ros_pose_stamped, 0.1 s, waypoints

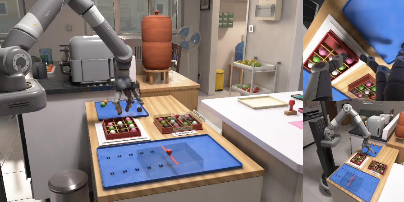R 553 64 79, -6 -3 -100, 88 47 -7, 37, tips 0 -32 176, 30 125 157, 0 29 178, -30 125 157. Base. Camera -8 -1214 535, 47 83 -29, 87 -50 -1
pose: {position: {x: 0.5533, y: 0.0639, z: 0.0785}, orientation: {x: -0.512, y: -0.858, z: 0.030, w: 0.017}}
gripper: {position: 0.0374}
thumb: {thumb_x: 0.0000, thumb_y: -0.0318, thumb_z: 0.1760}
index: {index_x: 0.0303, index_y: 0.1246, index_z: 0.1571}
middle: {middle_x: 0.0000, middle_y: 0.0289, middle_z: 0.1783}
ring: {ring_x: -0.0303, ring_y: 0.1246, ring_z: 0.1571}
base: {forward: 0.0000, left: 0.0000, turn_left: 0.000}

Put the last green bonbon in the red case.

pose: {position: {x: 0.5539, y: 0.1579, z: 0.0798}, orientation: {x: -0.539, y: -0.842, z: 0.026, w: 0.015}}
thumb: {thumb_x: 0.0000, thumb_y: -0.0314, thumb_z: 0.1759}
index: {index_x: 0.0303, index_y: 0.1248, index_z: 0.1566}
middle: {middle_x: 0.0000, middle_y: 0.0294, middle_z: 0.1784}
ring: {ring_x: -0.0303, ring_y: 0.1248, ring_z: 0.1566}
base: {forward: 0.0006, left: 0.0000, turn_left: 0.000}
